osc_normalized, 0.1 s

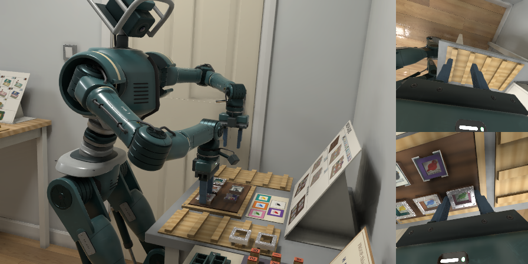R 366 -78 829, 1 0 -100, 0 -100 0, 56. L 359 296 906, 0 1 -100, 100 1 0, 43. Base. Camera 648 -1158 1282, -28 93 -22, 95 30 6

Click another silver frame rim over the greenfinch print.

[0.000, 0.000, 0.000, -0.008, 0.006, -0.002, -0.30, 0.000, 0.000, 0.000, 0.000, 0.000, 0.000, 0.22, 0.000, 0.000, 0.000]
